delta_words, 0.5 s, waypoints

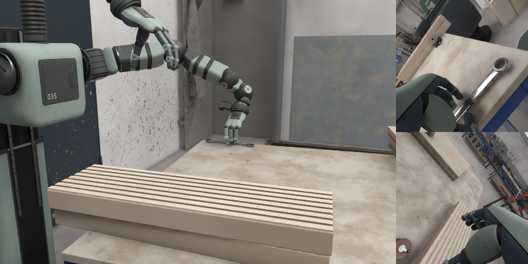R -93 37 770, 0 100 0, 92 0 -40, 81, tips 13 -10 103, 18 89 104, 3 90 105, -11 90 102. L 110 336 1211, -4 100 -7, 38 8 92, 16, tips 14 -19 91, 14 -59 92, 5 -36 63, -9 -34 56. Camera 1152, 0 23 97, 100 1 0

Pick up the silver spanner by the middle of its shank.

R near 1 tipaway 0 L right 0 tipaway 0 close 10t501495500i501509500m500499500r500500500
